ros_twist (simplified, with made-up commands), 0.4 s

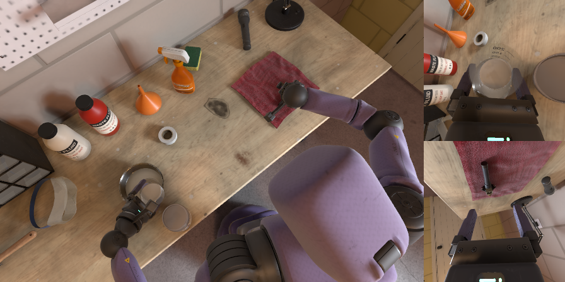R 460 -179 140, 49 -31 -81, 75 63 21, 68. L 262 340 141, 67 -49 -56, -74 -39 -55, 66. Camera 94 168 895, 34 -6 -94, -28 -96 -4

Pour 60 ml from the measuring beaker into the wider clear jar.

right_twist: {linear: {x: 0.000, y: 0.000, z: 0.000}, angular: {x: 0.00, y: 0.00, z: 0.00}}
right_gripper: {position: 0.068}
left_twist: {linear: {x: -0.051, y: -0.024, z: 0.027}, angular: {x: 0.33, y: -0.59, z: 0.00}}
left_gripper: {position: 0.063}
